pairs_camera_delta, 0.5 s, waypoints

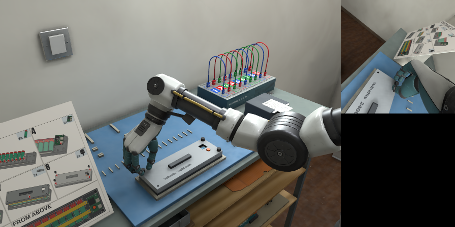R -73 150 790, 1 86 51, -77 33 -54, 15, tips 15 31 125, 21 58 125, 3 63 126, -13 55 122, -28 58 109. Base. Camera 595, -1 -86 -51

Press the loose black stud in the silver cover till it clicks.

position x=+1 y=-7 z=-4 grip=+3 thumb thumb_x=+0 thumb_y=-1 thumb_z=+0 index index_x=+0 index_y=+4 index_z=+0 middle middle_x=+0 middle_y=+1 middle_z=-1 ring ring_x=+0 ring_y=+9 ring_z=+0 little little_x=+0 little_y=+8 little_z=+0 | base forward=+0 left=+0 turn_left=+0.0
